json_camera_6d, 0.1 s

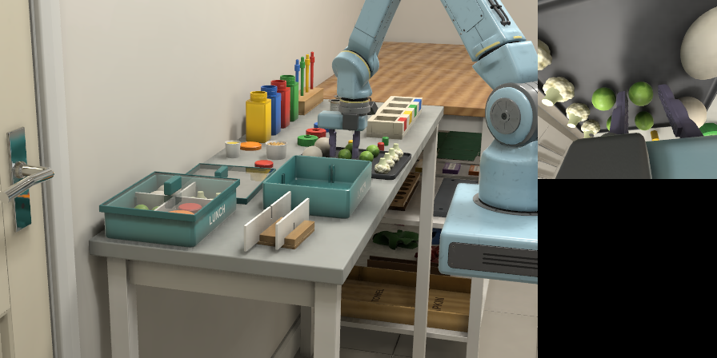R 186 -59 1983, -1 96 27, -95 -9 28, 39. Base. Camera 516, 0 -96 -28
{"arm": {"position": [0.186, -0.059, 1.983], "rotation": [-0.297, 0.253, -0.921, -0.955, -0.085, 0.285], "gripper": 0.039}, "base": [0.000, 0.000, 0.000]}

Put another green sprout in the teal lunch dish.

{"arm": {"position": [0.183, -0.057, 1.984], "rotation": [-0.298, 0.255, -0.920, -0.955, -0.088, 0.285], "gripper": 0.039}, "base": [0.000, 0.000, 0.000]}
